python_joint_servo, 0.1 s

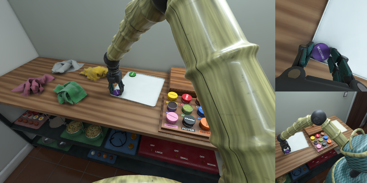R joints 133 -15 27 87 -15 -46 52, 751 155 849, 0 0 -100, -21 -98 0, 56. Torso joints 525. Base. Head 1 41. Camera 135 2 1382, 75 2 -66, 2 -100 0
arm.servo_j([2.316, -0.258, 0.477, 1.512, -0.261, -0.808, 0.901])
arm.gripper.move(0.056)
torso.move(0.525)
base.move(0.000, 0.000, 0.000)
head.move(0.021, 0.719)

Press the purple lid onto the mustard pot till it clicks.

arm.servo_j([2.323, -0.255, 0.479, 1.515, -0.260, -0.813, 0.900])
arm.gripper.move(0.046)
